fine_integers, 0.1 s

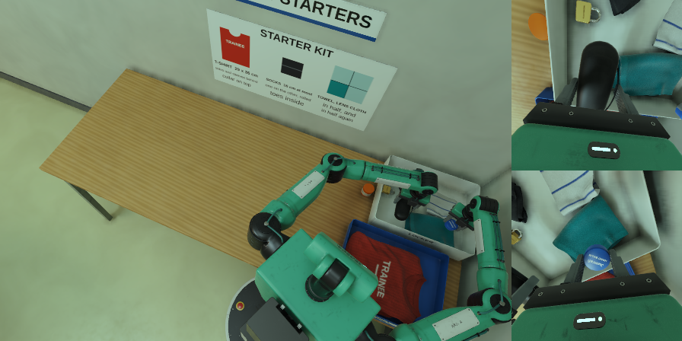R 768 -222 988, 1 2 -100, 8 -100 -2, 48. L 697 -29 977, 0 0 -100, 41 -91 0, 70. Base. Camera -203 25 2303, 34 34 -88, 74 -67 3
76770,-22193,98799,-31233,-1290,-135,4813,69703,-2883,97744,30664,6640,-8,7002,0,0,0

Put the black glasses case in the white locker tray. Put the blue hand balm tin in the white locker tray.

76773,-22197,98812,-31234,-1288,-134,4530,70174,-3177,96105,30668,6643,-15,6734,12,0,1
